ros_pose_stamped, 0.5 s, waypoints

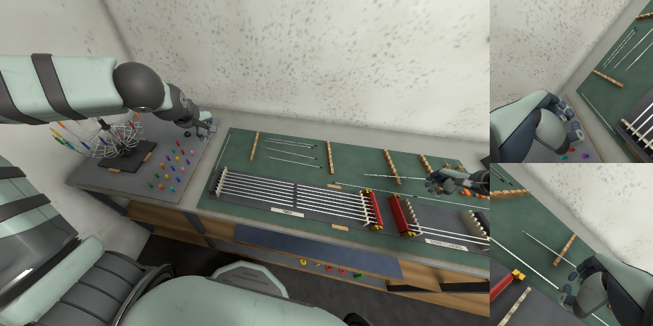R 505 -512 84, -8 14 -99, 99 -12 -10, 3, tips 14 28 90, 15 50 92, 5 36 62, -9 34 55. L 474 209 204, 0 0 -100, -100 0 0, 2, tips 14 -29 91, 15 -51 92, 5 -37 62, -8 -34 55. Base. Head 12 52. Camera 127 15 557, 60 13 -79, 21 -98 0
right_pose: {position: {x: 0.5046, y: -0.5119, z: 0.0844}, orientation: {x: -0.748, y: -0.659, z: -0.013, w: 0.079}}
right_gripper: {position: 0.0027}
right_thumb: {thumb_x: 0.0142, thumb_y: 0.0280, thumb_z: 0.0903}
right_index: {index_x: 0.0150, index_y: 0.0503, index_z: 0.0922}
right_middle: {middle_x: 0.0048, middle_y: 0.0365, middle_z: 0.0623}
right_ring: {ring_x: -0.0086, ring_y: 0.0341, ring_z: 0.0550}
left_pose: {position: {x: 0.4745, y: 0.2087, z: 0.2040}, orientation: {x: 0.707, y: -0.707, z: 0.000, w: 0.001}}
left_gripper: {position: 0.0024}
left_thumb: {thumb_x: 0.0143, thumb_y: -0.0287, thumb_z: 0.0908}
left_index: {index_x: 0.0149, index_y: -0.0508, index_z: 0.0922}
left_middle: {middle_x: 0.0055, middle_y: -0.0365, middle_z: 0.0619}
left_ring: {ring_x: -0.0083, ring_y: -0.0340, ring_z: 0.0552}
base: {forward: 0.0000, left: 0.0000, turn_left: 0.000}
head: {pan: 0.210, tilt: 0.905}

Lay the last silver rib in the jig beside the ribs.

right_pose: {position: {x: 0.5176, y: -0.5078, z: 0.0599}, orientation: {x: -0.749, y: -0.658, z: -0.018, w: 0.075}}
right_gripper: {position: 0.0029}
right_thumb: {thumb_x: 0.0143, thumb_y: 0.0275, thumb_z: 0.0903}
right_index: {index_x: 0.0147, index_y: 0.0502, index_z: 0.0921}
right_middle: {middle_x: 0.0047, middle_y: 0.0366, middle_z: 0.0625}
right_ring: {ring_x: -0.0086, ring_y: 0.0340, ring_z: 0.0551}
left_pose: {position: {x: 0.4742, y: 0.2086, z: 0.2042}, orientation: {x: 0.707, y: -0.707, z: 0.000, w: 0.001}}
left_gripper: {position: 0.0025}
left_thumb: {thumb_x: 0.0143, thumb_y: -0.0288, thumb_z: 0.0908}
left_index: {index_x: 0.0148, index_y: -0.0508, index_z: 0.0922}
left_middle: {middle_x: 0.0055, middle_y: -0.0366, middle_z: 0.0620}
left_ring: {ring_x: -0.0083, ring_y: -0.0340, ring_z: 0.0553}
base: {forward: 0.0000, left: -0.0001, turn_left: 0.000}
